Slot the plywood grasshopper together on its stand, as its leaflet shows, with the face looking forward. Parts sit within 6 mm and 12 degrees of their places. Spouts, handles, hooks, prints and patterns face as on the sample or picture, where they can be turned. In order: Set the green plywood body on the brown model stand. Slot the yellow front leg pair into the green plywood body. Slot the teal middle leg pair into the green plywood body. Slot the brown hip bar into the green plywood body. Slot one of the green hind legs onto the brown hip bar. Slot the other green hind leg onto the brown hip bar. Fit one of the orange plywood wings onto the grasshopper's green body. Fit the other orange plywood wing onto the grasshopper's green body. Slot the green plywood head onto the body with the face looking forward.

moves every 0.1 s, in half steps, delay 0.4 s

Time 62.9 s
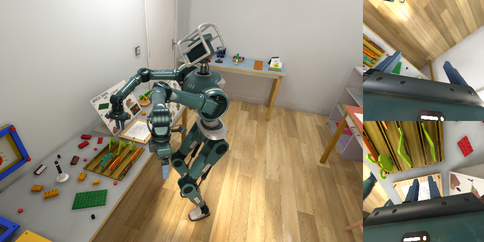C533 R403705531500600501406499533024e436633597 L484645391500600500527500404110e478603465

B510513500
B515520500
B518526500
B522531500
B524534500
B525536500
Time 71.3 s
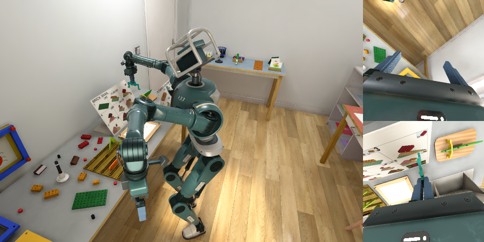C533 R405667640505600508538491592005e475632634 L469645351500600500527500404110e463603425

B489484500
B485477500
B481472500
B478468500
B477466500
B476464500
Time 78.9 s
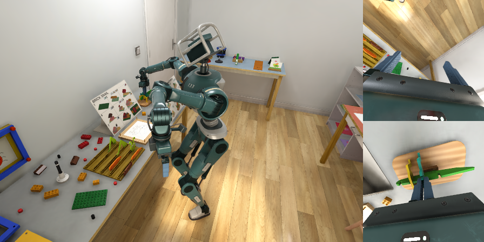C533 R419715688500600501539499592005e489635676 L484645393500600500527500404110e478603467

R500496500
R498492501
R500484500
R500480500
R500482500
R500490500
R502496499
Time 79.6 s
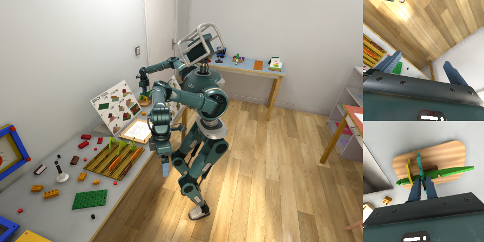C533 R419714688501600501539499592015e489635676 L484645393500600500527500404110e478603467

hold
hold
R500500500500498500485
hold
hold
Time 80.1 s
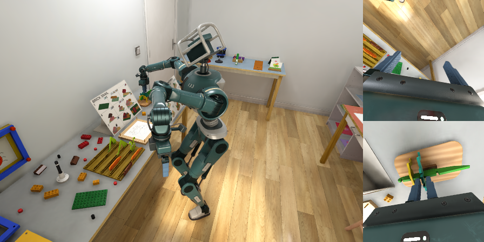C533 R419711688501600501539499592015e490635676 L484645393500600500527500404110e478603467

hold
hold
R500504500
R500508500
R500512500
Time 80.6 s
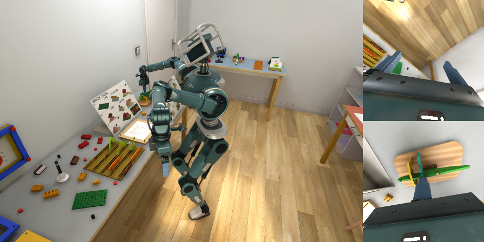C533 R419711688501600501538499593000e490635676 L484645393500600500527500404110e478603467

R500516500
R500518500
R500520500
R500520500
R501526502
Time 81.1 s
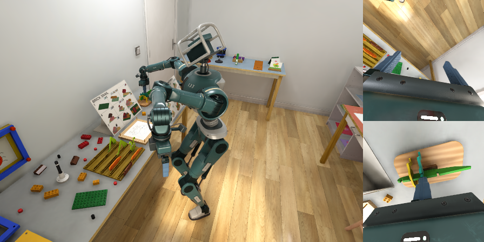C533 R419712688501600501538499593000e490635676 L484645393500600500527500404110e478603467

R501528502
R501530502
R501532502
hold
hold
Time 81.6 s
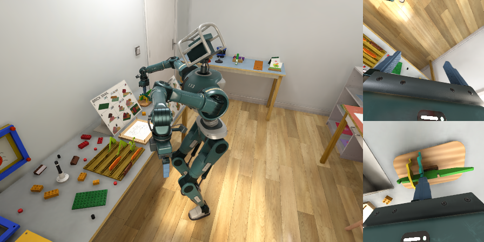C533 R419714688500600501538499592000e489635676 L484646392499600500527500404110e478603467

R502526503
R504516502
R503500498
R504480489502496499524
R505458469500490500500
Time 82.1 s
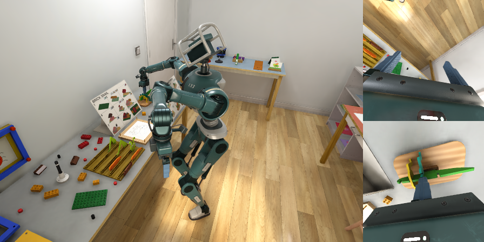C533 R419714688500600501538499592000e488635676 L484646392499600500527500404110e478603467

R506442448500486500500
R511444424500478500500e526504505
R514452408500474500500e521506505
R516456397500470500500e511504502
R514458390500468500500
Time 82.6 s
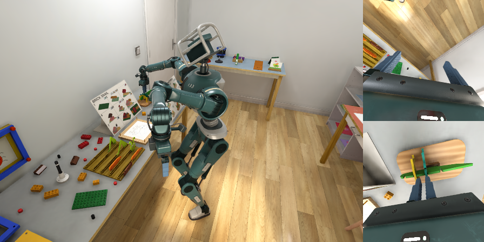C533 R420708684500600501534499594016e491635677 L484645393500600500527500404110e478603467

R515460389499468498500
R516462391499468498500
R515460389497468500500
R515462389497468500500
R515464389500468500500
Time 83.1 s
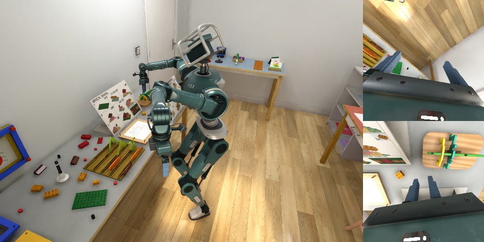C533 R423696659500600502509498600024e496636678 L484645393500600500527500404110e478603467

R514468388500468500500
R516472387499468498500e439476475 Le498500501
R516482387499468498500
R514492388500468500500
R516508387499468498500
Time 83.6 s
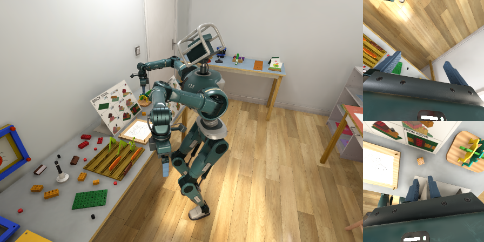C533 R427686630499600502480498598024e489634676 L484645393500600500527500404110e478603467

R516516387497466500500
R516524387498468501500
R516528387500468500500e420484425
R516530387499468498500
R516530387497468500500
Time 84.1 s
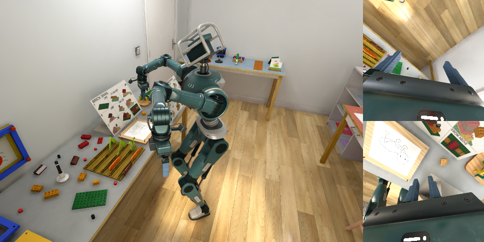C533 R431684600500600501453499588024e470628667 L484645393500600500527500404110e477603467

R516530387498466501500
R516530387498466501500
R517530388500468500500e449506391
R517530388500468500500e458508386
R514528388498468501500e468514387
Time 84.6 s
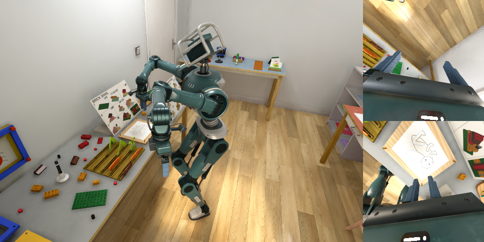C533 R436691571500600501429499570024e450625647 L484645393500600500527500404110e477603467

R516528387497468500500e478520392
R515528389497468500500e487520388
R514526400500470500500
R511524414500474500500
R509518438498482501500
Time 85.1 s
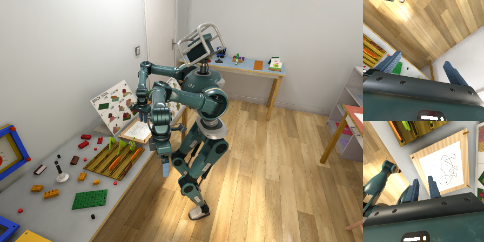C533 R440699541499600501412499547024e438628618 L484645393500600500527500404110e477604467

R506510461498490501500
R501504482498496501500
hold
hold
hold
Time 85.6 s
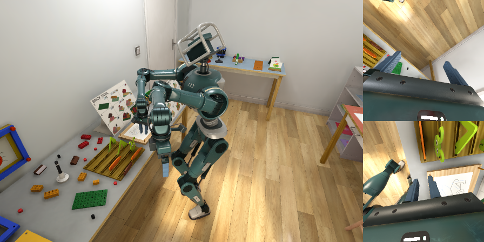C533 R443705520499600501403499526024e436633593 L484645393500600500527500404110e477603467

R500500500 B501502500
B505507500
B510514500
B516520500
B520526500
B523531500
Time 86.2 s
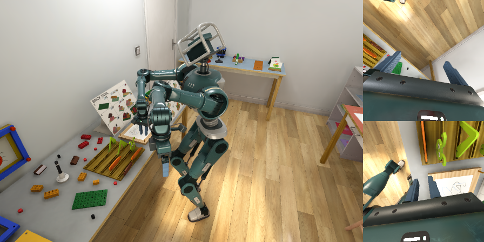C533 R443705518499600500403499525024e437633591 L484645393500600500527500404110e477603467

B525534501
B526536501
B526535500
B524533500
B521529500
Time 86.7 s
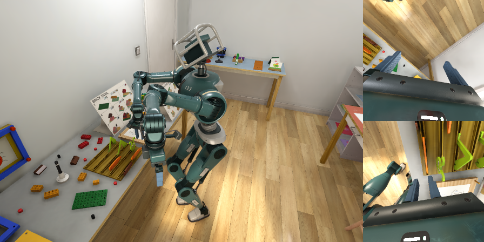C533 R438705505499600500403499525024e432633578 L479645380500600499527500404110e472603454

B517524500
B513517500
B508510501
hold
hold
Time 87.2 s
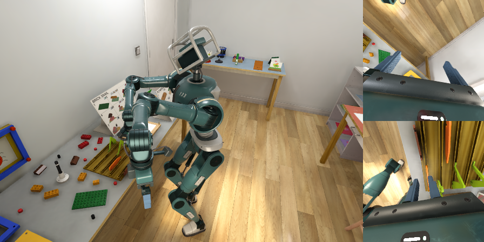C533 R431705484499600500403499525024e424633558 L471645359500600500527500404110e465603433

hold
hold
hold
hold
hold
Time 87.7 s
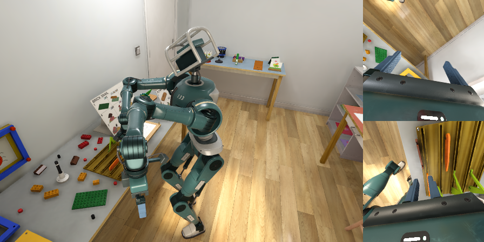C533 R429705479499600500403499525024e422633552 L469645354500600500527500404110e463603427

R500510500
R500522500
R501534502
R501540502
R500536500499500498500
R500528500
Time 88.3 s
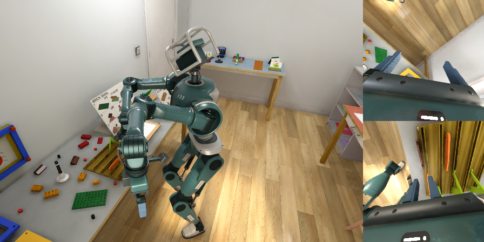C533 R429706479499600500403499525024e422634552 L469645354500600500527500404110e463603428

R498516501
R501506502
hold
hold
R497502492
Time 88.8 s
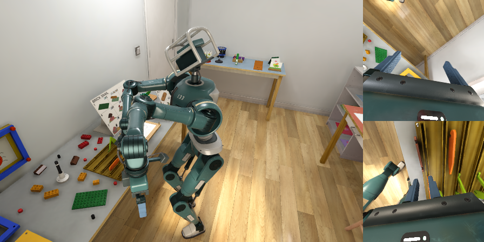C533 R429714479500600500403500525024e422639551 L469645354500600500527500404110e463603428

R496508481
R492514466
R490520455
R488530454
R492538462
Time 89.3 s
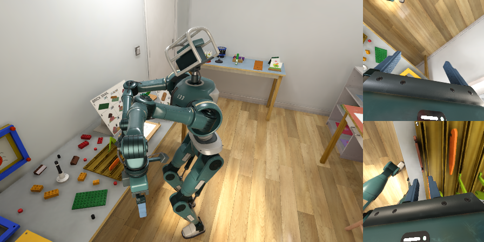C533 R429715479500600500403500525024e422639551 L469645354500600500527500404110e463603428

R493542478
R496542488
R499534496500500500500
R500524500
R500516500
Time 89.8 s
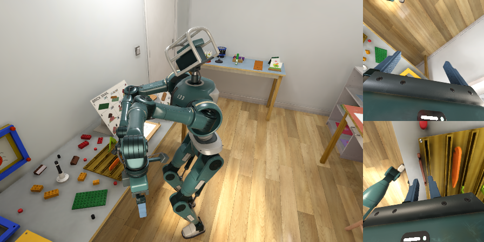C533 R426722468500600500403500524024e425644541 L469645354500600500527500404110e463603428

R500510500
hold
hold
R500500500500500500476
hold
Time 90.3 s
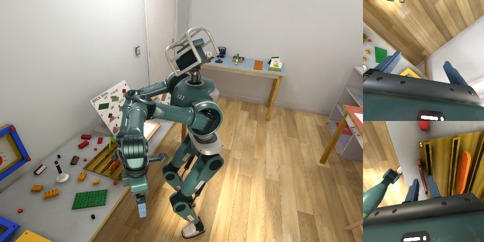C533 R426729467500600500403500525024e427649538 L469645354500600500527500404110e463603428

hold
hold
hold
hold
hold
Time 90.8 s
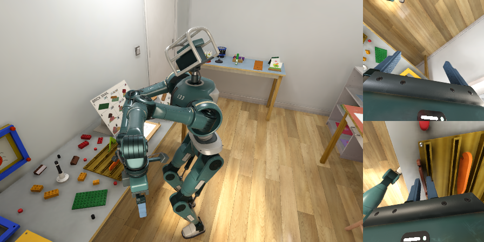C533 R426730467500600500403500525012e427649538 L469645354500600500527500404110e463603428

hold
R500494500
R500486500
R500470500
R500454500
R499436506500502500500
R498426514500504500500
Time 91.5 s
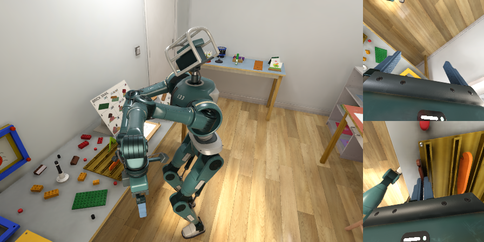C533 R426730467500600500403500524005e427649538 L469645354500600500527500404110e463603427

R495422531500510500500
R494424549500514500500
R490432572501520502500
R488442588503524500500
R486454599502528499500
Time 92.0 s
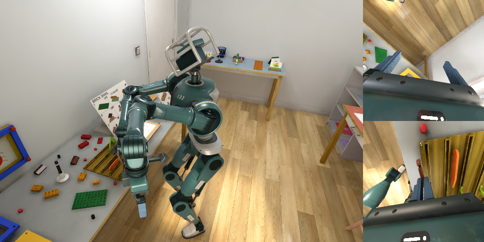C533 R426717468500600500403500526005e425642541 L469645354500600500527500404110e463603427

R486464607502530499500e500468604
R486476612503532500500
R485484615503534500500
R485492615500534500500
R485492615500532500500
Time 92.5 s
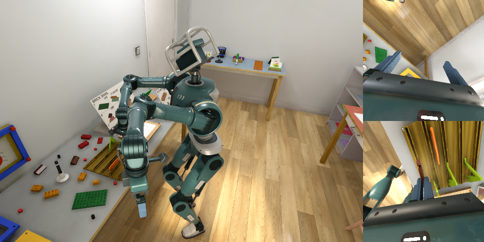C533 R423700487499600500410499543005e421631561 L469645354500600500527500404110e463603427

R485492615503532500500
R485492615503532500500
R485492615503534500500
R485492615503534500500e564496594
R485492615503532500500e569498584
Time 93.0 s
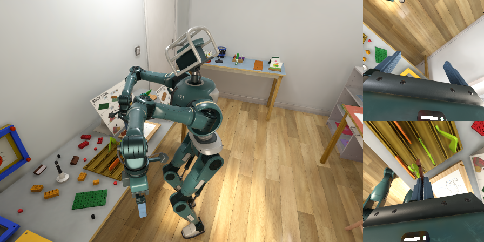C533 R419695517499600501427499568005e426627591 L469645354500600500527500404110e463603427

R485492615503532500500e574506580
R485490615502532499500e575508569
R485490615503532500500
R485492615503534500500
R485490615501534502500
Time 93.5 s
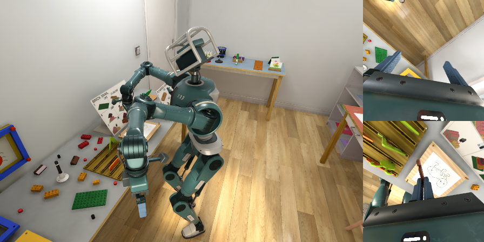C533 R415693547499600502450497586005e442627616 L469645354500600500527500404110e463603427

R485492615500532500500
R485492615503532500500
R485492615503532500500
R485490615503534500500
R487492614502534499500
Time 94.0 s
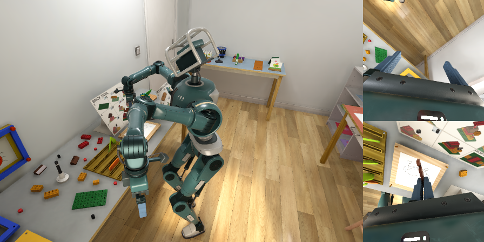C533 R412691577499600504478496597005e462631631 L469645354500600500527500404110e463604427

R487492614502532499500
R485494615503532500500
R486496612503532500500
R487502601503530500500
R490504584502524499500
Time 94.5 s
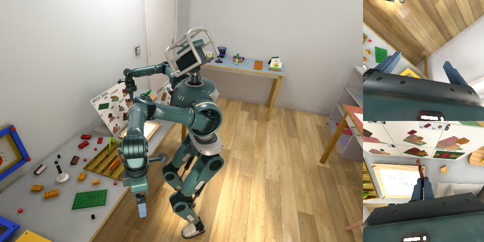C533 R408689607501600504508495600005e475634637 L469645354500600500527500404110e463604427

R492506560502516499500
R494506539503510500500
R496504518501506502500
hold
R500500500
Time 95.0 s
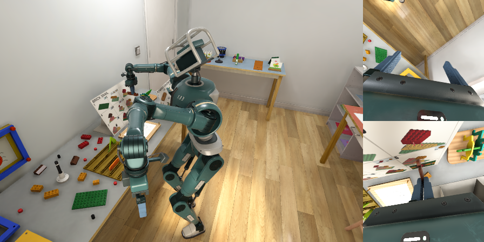C533 R405688634503600505534494594005e478635638 L469645354500600500527500404110e463604427

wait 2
B498497500
B494492500
B489485500
B485479500
B482474500
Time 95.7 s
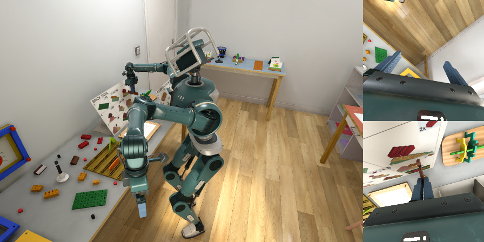C533 R404689639503600505539494592005e478634638 L469645354500600500527500404110e463604427

B480470500
B477467500
B475465500
B474464500
B474463500
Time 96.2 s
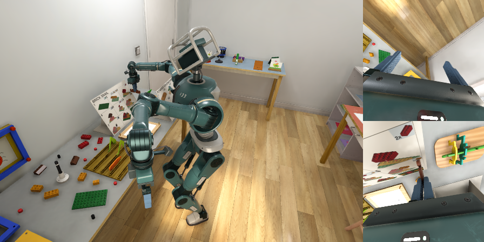C533 R407689649503600505538494592005e481634647 L473645363500600500527500404110e466604437

B474463500
B476465501
B478468501
B480472500
B483476500
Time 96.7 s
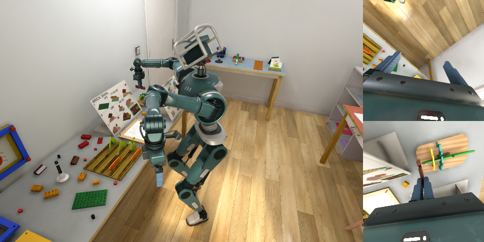C533 R415689670503600505538494592005e488634668 L480645384500600500527500404110e474604458

B486481500
B491487500
B495493500
hold
hold
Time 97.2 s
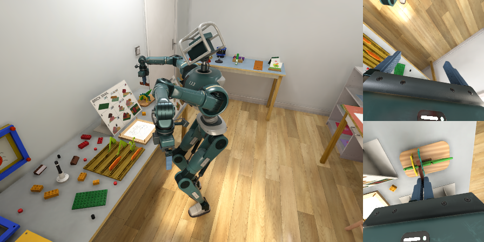C533 R421689688503600505538494592005e495634687 L487645403500600499527500404110e480604476

hold
hold
hold
R500510503
R502520506
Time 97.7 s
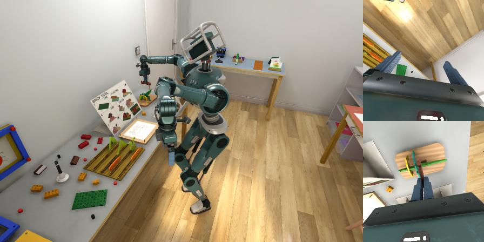C533 R422689692503600505538494592005e496634691 L488645407500600500527500404110e482604481

R503538510498500501500
R503552515496500501500
R503560518496500501500
R502562516497500502500
R502554513
R501542509498500501500
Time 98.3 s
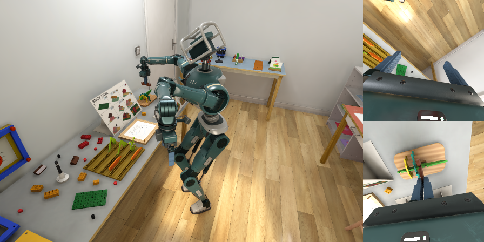C533 R422693693503600505538494592005e496635691 L488645407500600500527500404110e482604481

R501526504
R498514501
hold
hold
hold
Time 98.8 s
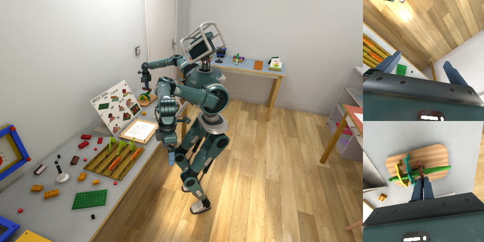C533 R423707697502600502538497592005e495635691 L488645407500600500527500404110e482604481

R500502500
R500504500
R501508502
R501510502
R501514502
R500514500501500502500
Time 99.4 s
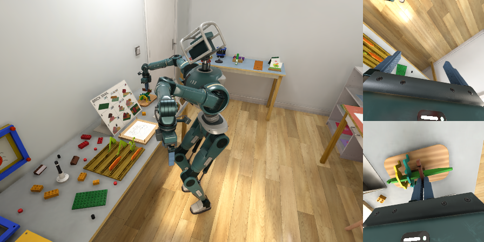C533 R423710697502600502538498592005e495635691 L488645407500600500527500404110e482604481

R500510500
R500508500
hold
hold
hold
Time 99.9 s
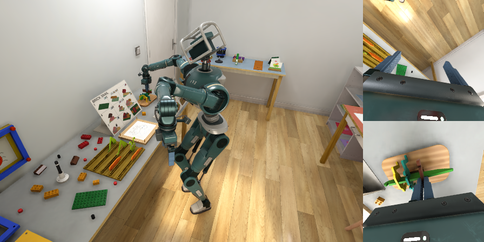C533 R423712698501600503538497592005e494635691 L488645407500600500527500404110e482604481

R500506500497500500500
R500508500
R502512499496500501500
R502514499496500501500
R500516500
R500518500
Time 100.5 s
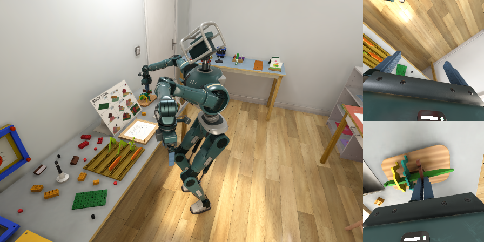C533 R423713698501600502538498592005e494635691 L488645407500600500527500404110e482604481

R500516500499498498500
R502516499
hold
hold
R502512499502500499500
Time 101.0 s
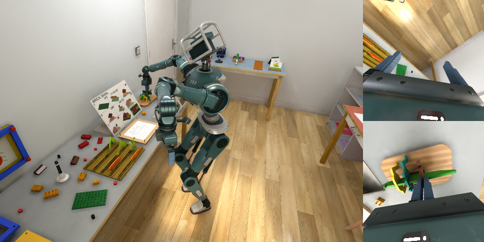C533 R423715698500600499539500592005e493635690 L488645407500600500527500404110e482604481

R502508499503500498500
R500504497503500498500
R500502497503498498510
hold
R500502497502500499500
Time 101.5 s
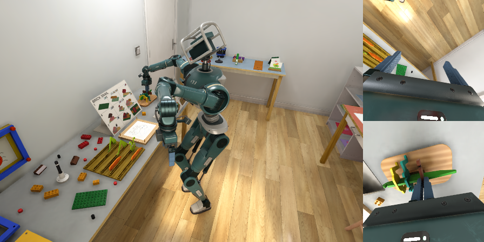C533 R423715698500600500538500592005e493635690 L488646407499600500527500404110e482604481

hold
hold
R499496498
R500492500500498500500
R500484500500490500500
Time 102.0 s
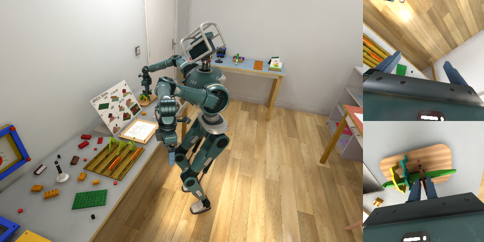C533 R423715697502600502538497592015e493635690 L488645407500600500527500404110e482604481

R500482500500478500500
R499486498500460500500
R500494500499444498500
R500498500499434498500
R498500501499432498500
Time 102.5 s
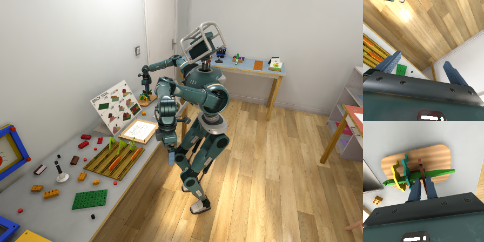C533 R423713697502600502533497594015e494635691 L488645407500600500527500404110e482604481

R500500500499430498500
R500500500499430498500
R500500500500430500500
R498502501500430500500
R500502500499430498500
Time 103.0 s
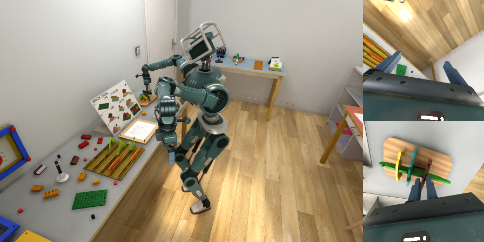C533 R423712697502600502481498598015e494635691 L488645407500600500527500404110e482604481

R500500500499430498500
R500502500500436497500
R500504500502444499500
R498510501500462500500
R500516500500480500500
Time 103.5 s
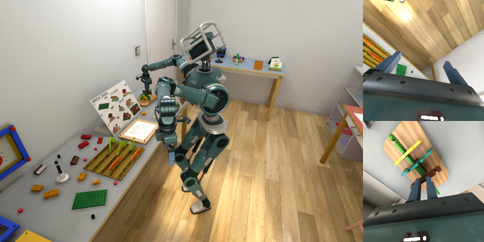C533 R423712697501600502427500568015e494635691 L488645407500600500527500404110e482604481

R500518500
R500526500
R500532500
R502538499499498498500
R502544499
